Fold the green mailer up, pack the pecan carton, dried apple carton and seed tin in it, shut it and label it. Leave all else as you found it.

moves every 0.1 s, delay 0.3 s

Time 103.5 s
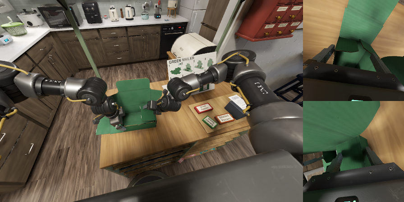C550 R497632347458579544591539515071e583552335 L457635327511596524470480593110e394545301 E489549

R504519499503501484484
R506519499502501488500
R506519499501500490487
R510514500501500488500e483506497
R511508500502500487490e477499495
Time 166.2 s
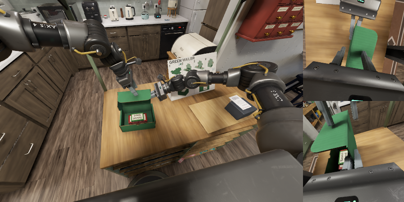C550 R490615353411543485483499599007e604559328 L480598349534594505514500401043e413512298 E489549

hold
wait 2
R500500496499501500523
R503500494500502500540
R513500493500502498540
R524501496500501495534
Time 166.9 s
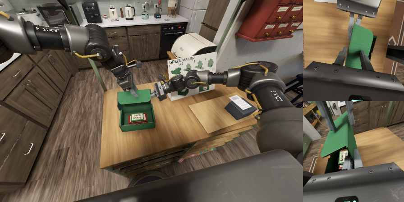C550 R489615353411543485483499599007e604559328 L480600349534594506514501401041e412513299 E489549

R531501500500500493500
R532501507501500493484 L499503498
R523500526 L499505493502500500500
R509500541500499498464 L500508488504499501500
R488509532499494500500 L500512483506499501500
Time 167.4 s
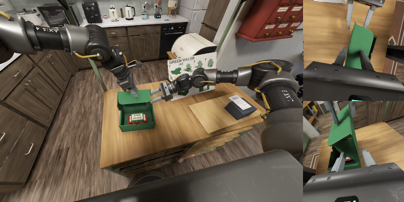C550 R500615353414549487485500599049e611556325 L480600349534594505514501401041e412513299 E489549

R472519515500489502487 L501515479507500501503
R463528496500486502500 L502518477508500501500
R461531485499486502495 L502520477509500502505
R469534483499489502500 L502523480508500502500
R480536485500493502500 L502525483507500502503
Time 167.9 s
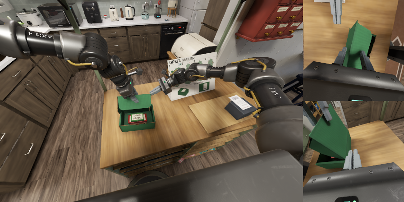C550 R497620366416550478475500597003e601556330 L481604341533593514515510402044e409513298 E489549

R492534487500496501500 L502523486507500501500
R499528488 L502521489508500501500
R501517492 L501520491507500501500
L501518493507500501500
L500516496505500501500
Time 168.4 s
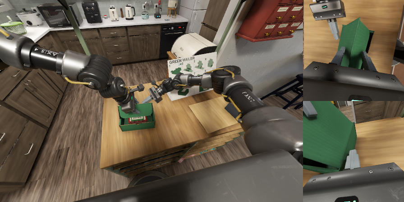C550 R485637359419547464460500591000e583567334 L482614332531591527515524404051e409517300 E489549

R501501499 L500513498503500501500
L500512499502500501500
L500513497502500501516
L500517498e499517505
L500518499499499500529e496517504
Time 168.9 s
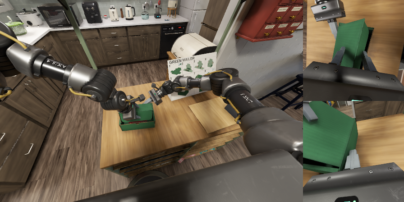C550 R485639358419547465460500592000e582570334 L482620330529588536514534407052e412522302 E489549

R500501498500500500500 L501511493492499499500
L502502485485500498511
L502499484483500497500
L502501487483500497500
L502506491484500498500
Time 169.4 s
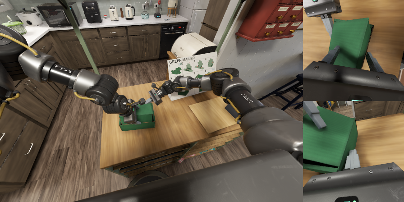C550 R485639358419547465460500592000e582570333 L482625329529589534514531406081e413526303 E489549

L501508494487500498500
L501510496493500499500
R501500498 L501511497
L501510497
L501508498
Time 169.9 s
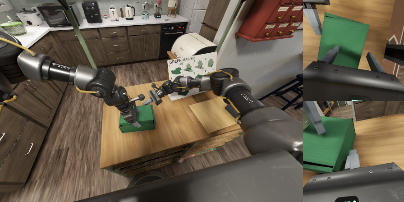C550 R485639358419547465460500592000e582570333 L483627324534594507515502401085e408528303 E489549

L501506498
hold
hold
hold
R512474499498502500500 L496479500500500501495
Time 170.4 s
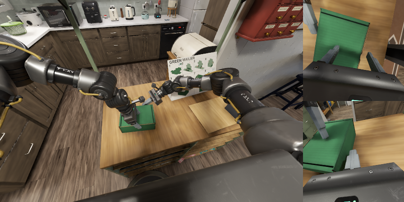C550 R486639358419547465460500592000e583570333 L483630323534594506515501401085e409531304 E489549

R522451500493505500510 L488459503502499504468e495465489
R522451497482510501507 L472461510506498509500
R516468490470514503509 L456478515510496514460
R511480490463516503500 L445489521511495517500
R507485492462516503507 L443493523511495517461
R507486492462517503500 L444492523512495517500e501488494
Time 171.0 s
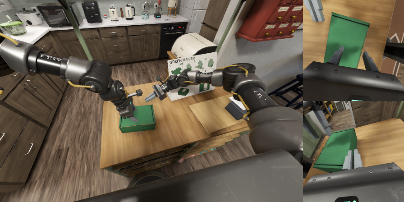C550 R492624358416542466467511594005e593564332 L477618326528596511516506402053e407519300 E489549

R509486491463517503503 L448491519511495517500e503490496
R510486491464517504500 L467493510507497511500
R510487493464518505503e516529478 L489498503503499505500
R512489496464520505500
R515489499466521505503
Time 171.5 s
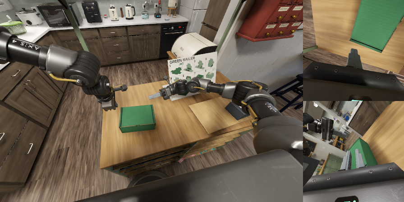C550 R497615354405517474492570571014e609579321 L448613337497595531519531407000e406508294 E489549

R521490502469524505500
R527491506474528505500 L501500497
R537494513484534505500
R546498519493538503500
R553500523498541502500e514508475
